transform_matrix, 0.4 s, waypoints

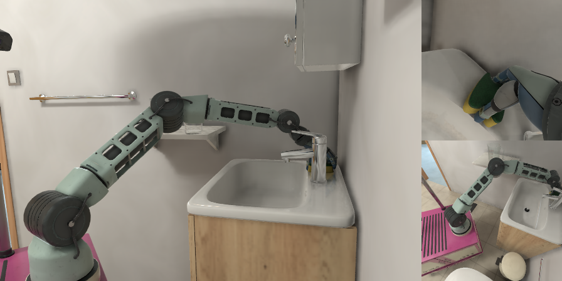R 1133 -172 858, 16 3 -99, 82 -57 11, 70, tips 13 -3 105, 17 79 107, 4 80 106, -10 80 102, -24 79 90. Camera 238 -1014 1153, 46 87 -16, 88 -47 -3
matrix: 0.557 0.815 0.157 1.133 0.823 -0.568 0.029 -0.172 0.113 0.113 -0.987 0.858; gripper: 0.070; thumb: 0.013 -0.003 0.105; index: 0.017 0.079 0.107; middle: 0.004 0.080 0.106; ring: -0.010 0.080 0.102; little: -0.024 0.079 0.090

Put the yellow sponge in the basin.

matrix: 0.585 0.796 0.156 1.092 0.803 -0.595 0.025 -0.148 0.113 0.111 -0.987 0.874; gripper: 0.054; thumb: 0.013 0.005 0.107; index: 0.017 0.076 0.107; middle: 0.004 0.079 0.106; ring: -0.010 0.077 0.102
